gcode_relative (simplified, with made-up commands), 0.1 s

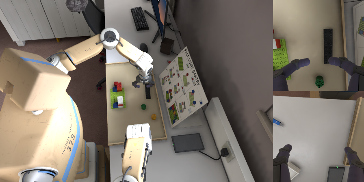R 390 -123 153, 0 0 -100, 0 100 0, 126, tips 0 -74 146, 0 74 147. L 468 369 83, 1 19 -98, 100 -8 -1, 40, tips 0 30 131, 0 -26 130. Base. Camera 333 -420 1110, 7 59 -80, 99 -12 -1

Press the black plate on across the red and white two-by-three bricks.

T2 G91 G1 X7.7 Y4.0 Z-4.2 A-0.5 B0.0 C-0.2 S39.8
